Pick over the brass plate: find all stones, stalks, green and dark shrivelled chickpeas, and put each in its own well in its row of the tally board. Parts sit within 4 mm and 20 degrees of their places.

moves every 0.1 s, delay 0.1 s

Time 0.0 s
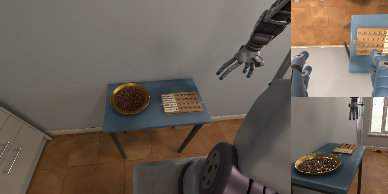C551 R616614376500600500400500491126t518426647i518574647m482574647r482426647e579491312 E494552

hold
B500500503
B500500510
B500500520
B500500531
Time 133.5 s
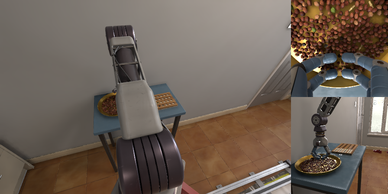C542 R460676437497600498444500583009t518488630i518512630m482512631r482488631e477541378 E431542

hold
hold
hold
hold
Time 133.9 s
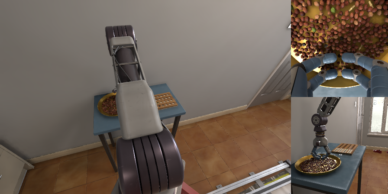C542 R460676437497600498444500583009t518488630i518512630m482512631r482488631e477541378 E431542

hold
hold
hold
hold
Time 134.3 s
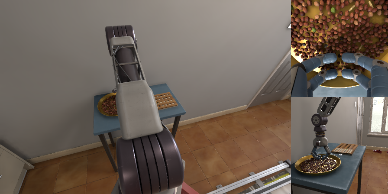C542 R460676437497600498444500583009t518488630i518512630m482512631r482488631e477541378 E431542

R502500499501501498500
R503500499502502497500
R502500497502502498500
R501500496
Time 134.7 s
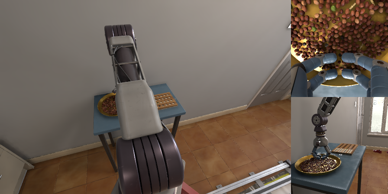C542 R461676437499600500445500584009t518488630i518512630m482512631r482488631e476541378 E431542

R498500496500500499500
R497501497
R498500501
R500500505
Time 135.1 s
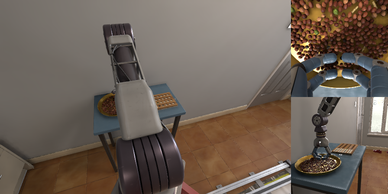C542 R461676435500600500445500584009t518488630i518512630m482512631r482488631e475540377 E431542

R500501505502500498500
R500501503503500496500
R499502501502500497500
R500504501
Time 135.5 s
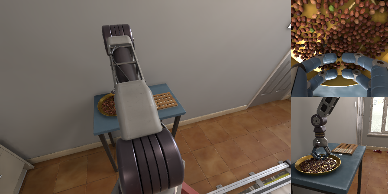C542 R461676437504600503445500584009t518488630i518512630m482512631r482488631e474540377 E431542

R500504500
R500504500
Rt500500501
Ri500501501m500501500
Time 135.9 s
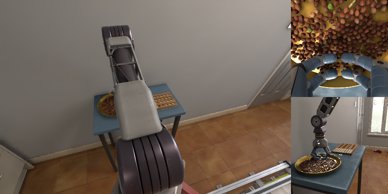C542 R461677437504600503445500584007t518488630i518512630m482512630r482488630e474541377 E431542

hold
R500503499t500499502i500501502
hold
Rt500498502m500501501
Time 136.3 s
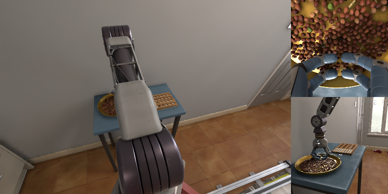C542 R461677437504600503445500584007t518489630i518512630m482512630r482488630e474541377 E431542

Rr500499501
hold
Rt500497502i500502502
hold
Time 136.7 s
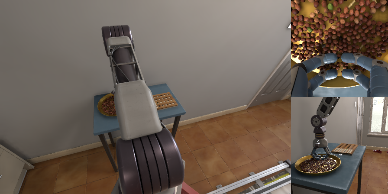C542 R461677437504600503445500584007t518489630i518511630m482512630r482488631e474541377 E431542

hold
hold
hold
hold
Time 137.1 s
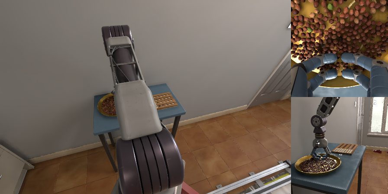C542 R461677437504600503445499584008t518488630i518512630m482512631r482488631e474541377 E431542

Ri500503502
Rt500497502
Rm500501501
hold
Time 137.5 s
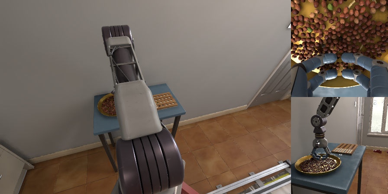C542 R461677437504600503445499584008t518488630i518512630m482512631r482488631e474541377 E431542

hold
hold
Ri500503502
hold
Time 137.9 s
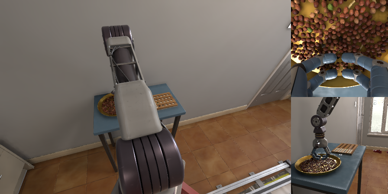C542 R461677437504600503445499584009t518488630i518512630m482512631r482488631e474541377 E431542

Rt500498503
hold
hold
hold
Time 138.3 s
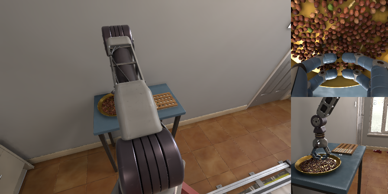C542 R461677437504600503445500584009t518488631i518513631m482513631r482488631e474541377 E431542

hold
Rt500498502
hold
Rm500500499
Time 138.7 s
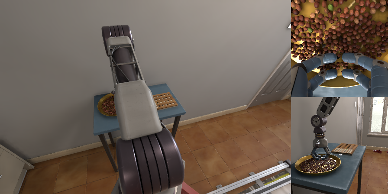C542 R461677437504600503445500584009t518488631i518513631m482513631r482488631e474541377 E431542

Ri500501502
Ri500501501
hold
R500501499m500500501
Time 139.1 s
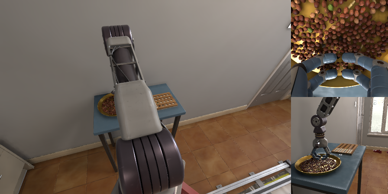C542 R461677437504600503445500584009t518488631i518513631m482512630r482488631e474541377 E431542

R500498499
R501495500
R501494501t500501500i500500501r500501500
R502496501t500506499i500495500m500496500r500505500
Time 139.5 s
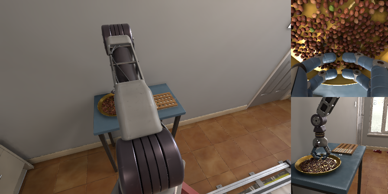C542 R461675437504600503445500584011t518486633i518513632m482512631r482487631e474540377 E431542

R502498501t500507498i500494499m500495500r500506500
Rt500506499i500493499m500495500r500506500
Rt500505499i500494499m500495500r500506500
R500501501i500494500m500495500r500506500
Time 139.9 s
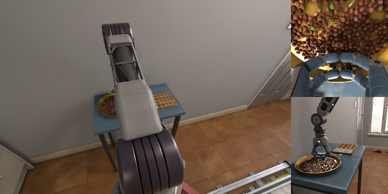C542 R462674438504600503445500584000t518493631i518508631m482508631r482493631e474539377 E431542

R500503501t500504499i500494499m500494499r500506499
R499504500t500501499i500497498m500497498r500503498
R498503498t500506495i500490493m500490493r500510493
R498502498t500512491i500482487m500482487r500518486
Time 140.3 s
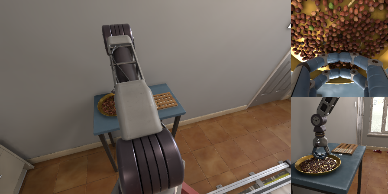C542 R461676438504600503445500584000t518494632i518506632m482507632r482495632e474540377 E431542

R497502498t500517487i500475480m500475480r500525479
Ri500475480r500525479
R498501499r500525480
R499500499
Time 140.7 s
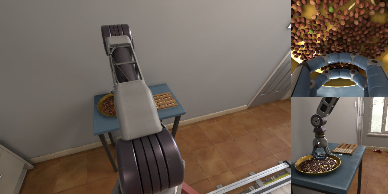C542 R460676437504600503445500584000t518496630i518505631m482506630r482496631e474540377 E431542

hold
R501499500
R503498501
Rt500513490i500479484m500479484r500521484
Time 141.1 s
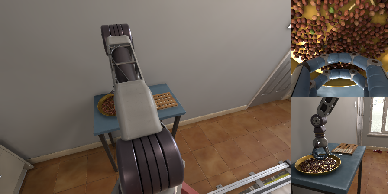C542 R460676437504600503445500584000t518496630i518505631m482506630r482496631e473540377 E431542

Rt500503496i500492493m500491493r500508493
R500500500t500495500i500504499m500503499r500495499
Rt500493501i500507500m500507500r500492500
Rt500494501
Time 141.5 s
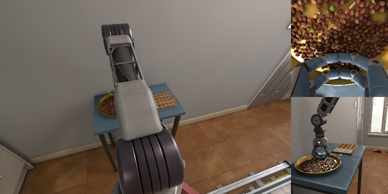C542 R461676437504600503445500584000t518494630i518506630m482506630r482494630e474540377 E431542

hold
hold
hold
hold
